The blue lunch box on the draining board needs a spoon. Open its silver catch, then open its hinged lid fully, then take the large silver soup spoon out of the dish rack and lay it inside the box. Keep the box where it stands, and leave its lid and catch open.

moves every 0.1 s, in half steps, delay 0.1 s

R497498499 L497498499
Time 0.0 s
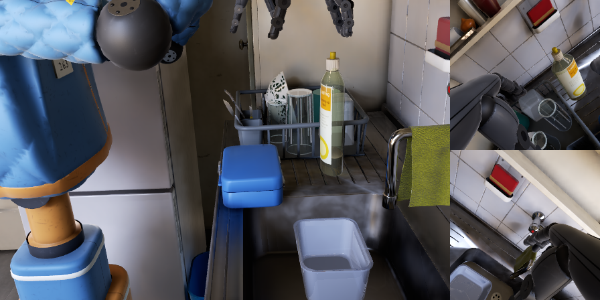C522 R535533455500600500600500496096t517487622i529606624m506607625r482607621e470521399 L520544561500600500400500505096t517513622i529394623m506393625r482393621e456557587

R497502499e502512506 L497502499
R497514499e504534512 L497514499e501514504
R499532498e506556515 L499530498e500528507
R499544498e506566515 L499544498e500540507
R497554499e505572514 L499552498e497546507
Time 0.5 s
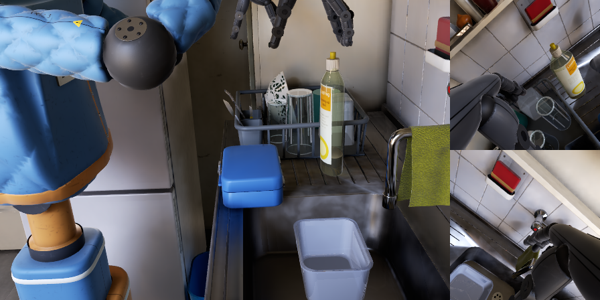C522 R535540455500600500600500495096t517487622i529606623m506607625r482607621e471532402 L520551561500600500400500504096t517513622i529394623m506393625r482393621e455563589

R497544499e505564514 L497544499e499542506
R496536498e505552511 L496534498e503536505
R496532498e507548510 L496532498e505534504
R496534498e507550510 L497534499e505536504
R497536499e508552511 L497534499e506536505
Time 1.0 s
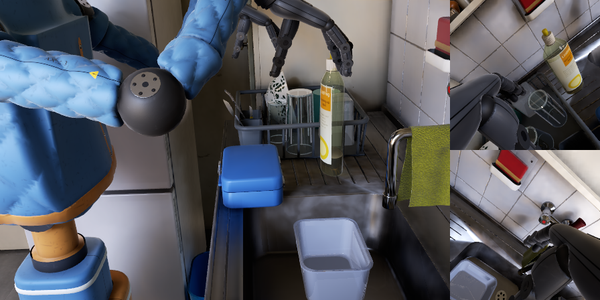C522 R535552455500600500600500495096t517487622i529606623m506607625r482607621e472548404 L520563561500600500400500505096t517513622i529394623m506393625r482393621e455574590

R497534499e507554514 L497534499e506536505
R497526499e510550518 L496528498e511532505
R496512498e507536517 L496512498e511518505
Re504516512 Le505502504
hold
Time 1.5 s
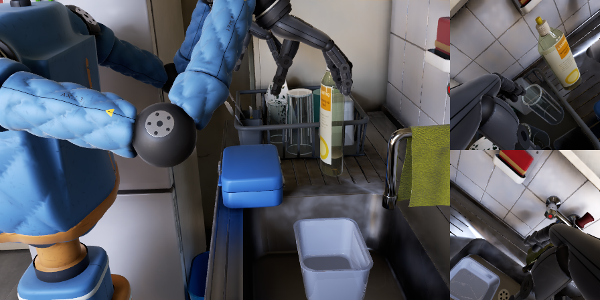C522 R535558455500600500600500496096t517487622i529606623m506607625r482607621e474559408 L520569561500600500400500505096t517513622i529394623m506393625r482393621e457581592

hold
R497500499
hold
Rm500498500
Rm500481499r501490501
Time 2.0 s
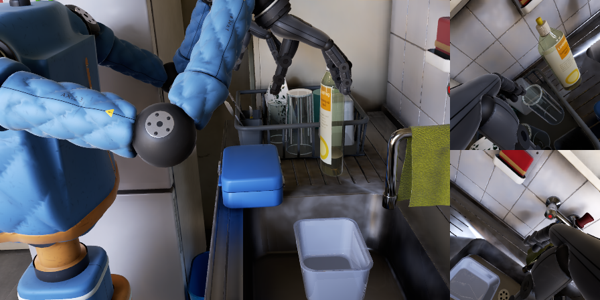C522 R535558455500600500600500495096t517487622i529606623m506607625r482607621e473559408 L520569561500600500400500505096t517513622i529394623m506393625r482393621e457581592

Rm500456486r504458495
Ri500499500m500444464r505437468
Rm500457457r504448448
Rm500481468r501476453 L497496499
Rm500495486r500496476
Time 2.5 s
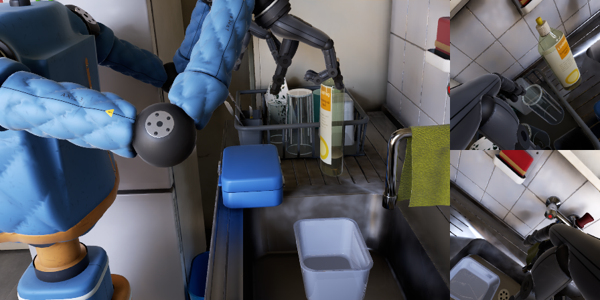C522 R535558455500600500600500495071t517487622i529605624m506544583r487540575e473559408 L520569561500600500400500505096t517513622i529394623m506393625r482393621e457581592

Rm500499494r500500492
Ri500499501m500500495 Lr500501500
R487506506499494498500t500506502i499489502 L497500492500502500500t500495502i499506501m500506500r501506500
R469518519497482495500t500511502i498483500m500500498 L496502483500506500500t500489502i499511501m500512500r501512500e499498503
R449536535494470492500t500512502i499486499 L493506466500516500500i499511501m500512500r501512500e498492511
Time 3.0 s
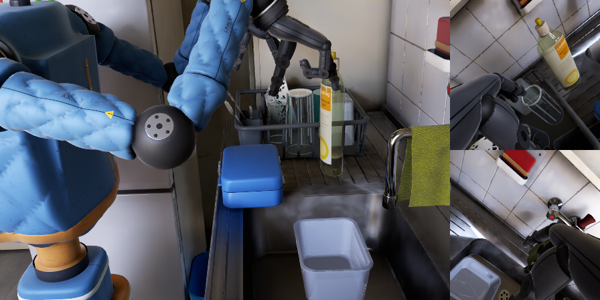C522 R532560457502600499600498502061t517492623i528594625m506544575r487540567e473561407 L520570560500600500400500507092t517508623i528401625m506399625r483399621e457581592

R428552550492456491500t500511499i499490492 L492510447502524499500t500489500i499512500m500512500r501512500e499486516
R417560560490450490500t500510494i499490486 L490514434500530500500t500490500i499512500m500512500r501512500e501484516
R417560560490450490500t500510490i499489486 L490516429499532498500t500490500i499511500m500512500r501512500e503482515
R419560559490450490500t500512485i500497493 L490516429499532498500t500489500i499511500m500512500r501512500e507482510
R417562560490448490500t500509490i500501500 L490516429498532501500t500489500i499510500m500511500r501510500e511492492
